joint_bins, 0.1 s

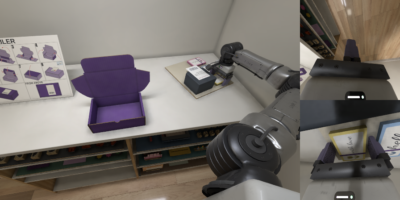R joints 95 133 -96 83 -93 87 -95, -2 -796 24, 0 1 -100, 72 -70 0, 89. L joints 114 32 -104 113 -72 81 -101, 451 101 152, 0 0 -100, -3 100 0, 0. Torso joints 361. Base. Head -72 48. Camera 185 -75 529, 21 -64 -74, -95 -31 0

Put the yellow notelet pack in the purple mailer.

128 128 128 128 128 128 128 242 128 128 128 128 128 128 128 0 128 128 128 128 128 128
